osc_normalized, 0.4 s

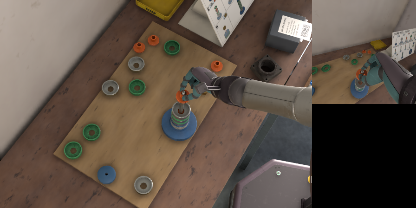R 542 -103 254, 45 20 -87, 41 -91 0, 6, tips 15 31 124, 16 58 126, 7 45 63, -10 43 56, -22 42 51. Camera 515 514 1500, 7 -41 -91, -98 -20 1

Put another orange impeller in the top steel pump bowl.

[0.003, 0.000, -0.219, 0.000, 0.000, 0.000, 1.00, 0.000, 0.000, 0.000, 0.000, 0.000, 0.000, 0.000, 0.000, 0.000, 0.000, 0.000, 0.000, 0.000, 0.000, 0.000]
